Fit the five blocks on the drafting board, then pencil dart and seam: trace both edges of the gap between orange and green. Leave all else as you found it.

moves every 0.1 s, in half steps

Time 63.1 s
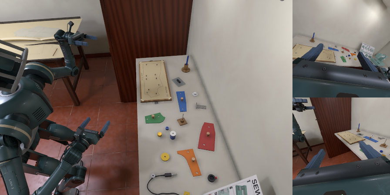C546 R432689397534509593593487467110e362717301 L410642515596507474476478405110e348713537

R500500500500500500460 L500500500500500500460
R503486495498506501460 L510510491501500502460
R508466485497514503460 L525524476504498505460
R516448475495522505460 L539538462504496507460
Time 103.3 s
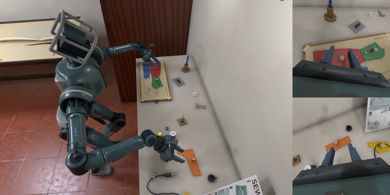C546 R537712352573568490486500401044e425674334 L517723560571564472464500407044e405712589

R514524401500538500500 L608496509498492492500
R504526405500538500500 L610498506498492492500
R497526409500538500500 L610496506498492492500
R491526415500538500500 L610496506498492492500
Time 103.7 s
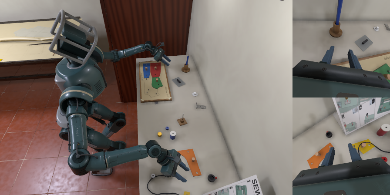C546 R537717334568568472462500408044e427675334 L537723562576561475469500405044e425716581

R486524421498538501500e511500501 L606496507498492492500
R481524426499538502500e509496502 L595498506498492494500
R479524433500536500500 L578498505499494496500
R478526444500532500500 L554500501499496496500
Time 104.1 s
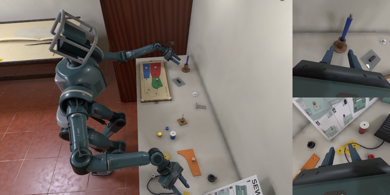C546 R533723317556568453436500423044e428675335 L559721564579557479474499403044e442713572

R480524460500524500500 L525502499
R487514477500514500500
R495506491
R499502498
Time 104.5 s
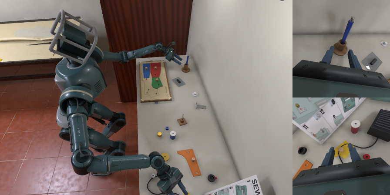C546 R531726312552568448429500430044e429676335 L561722564580556479475499403044e444712570

hold
hold
R502510501500500500490
R504522501
R506528500 L500500500
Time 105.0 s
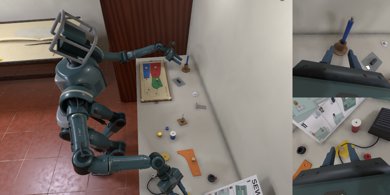C546 R532728312552568448429500429034e430676335 L560722564580556479475499403044e444712570

R506530498
R508530498
R507528496
R505522496
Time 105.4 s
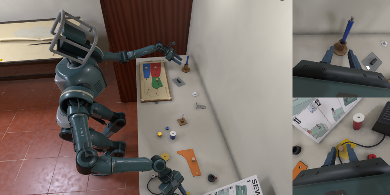C546 R533734312552568448429500430034e432678336 L560722564580556479475499403044e444712570

R503516497
hold
hold
R500502500501500502466
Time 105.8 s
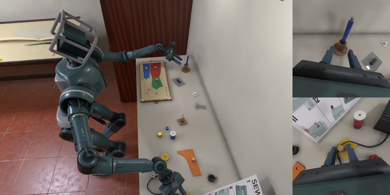C546 R534736311552568448429500429034e433678337 L560722564580556479475499403044e444712570

hold
hold
hold
hold
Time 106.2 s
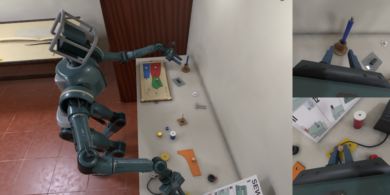C546 R534736311551568448429500430017e433678337 L560722564580556479475499403044e444712570

hold
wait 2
R485500504
R471496508
R465484508
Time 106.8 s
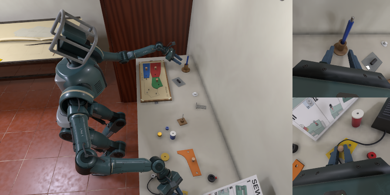C546 R531736312551568448429500429016e430678336 L561722564580556479475499403044e444712570

R472468510
R483456521500494500500
R496452537500488500500
R507454560500480500500
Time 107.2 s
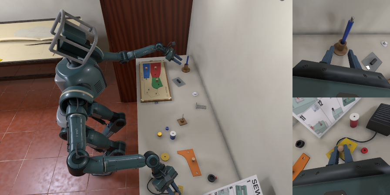C546 R526729316553568450431500427016e424675334 L560722564580556479475499403044e444712570

R511462582500472500500
R511470599500466500500
R511476607502462499500
R511482611502462499500
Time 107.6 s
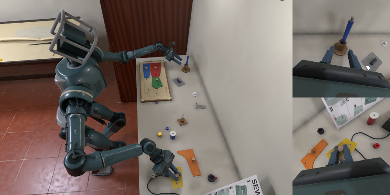C546 R529721337564568464452500412016e423674333 L560722564580556479475499403044e444712570

R507486612502462499500
R505490613500462500500
R503492613500462500500
R501494614502462499500
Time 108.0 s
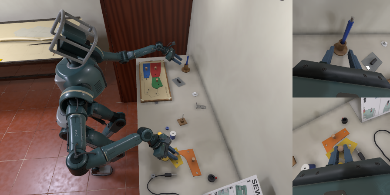C546 R530718362571568484478499402016e425675334 L560722564580556479475499403044e444712570

R497494615502462499500e524498506
R493496616500462500500e529498508
R491496617500462500500e532502510
R488498613502464501500e532504510
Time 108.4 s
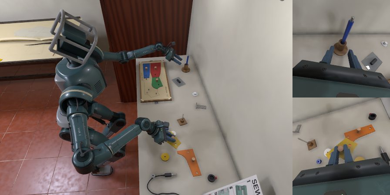C546 R528717387573568504506499400016e431675336 L560722564580556479475499403044e444712570

R486498614502464499500e540502516
R483500615500464500500
R480502614500464500500
R480502612502466499500
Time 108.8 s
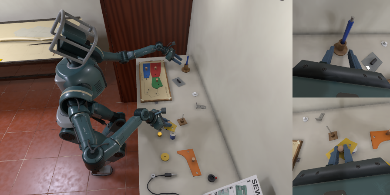C546 R525717409570568521529500404016e440676340 L560722564580556479475499403044e444712570

R477502610502466499500
R475502611500466500500
R473504611500466500500e557504540
R471504610500468500500e555504541
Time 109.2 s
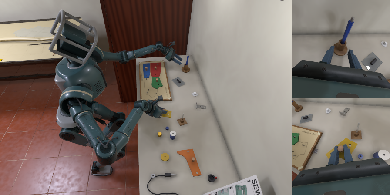C546 R520718433562568538553500415016e452678347 L560722564580556479475499403044e444712570

R468504609502468499500e555504547
R468506609502468501500
R468506607501468502500
R468506607500468500500
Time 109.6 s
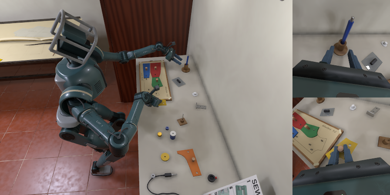C546 R513719460549569554574500432016e464680358 L561722564580556479475499403044e444712570

R466508607500468500500e550508567
R466512601502470499500e544506569
R469514590502474499500e537508564
R478516569500480500500e527510553
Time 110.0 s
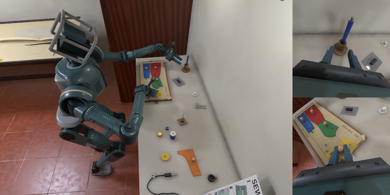C546 R506721480538568563586500448016e473682373 L560722564580556479475499403044e444712570

R484516546500486500500e517510537
R492508523e507506519
R498502507e502502506
Re500500500
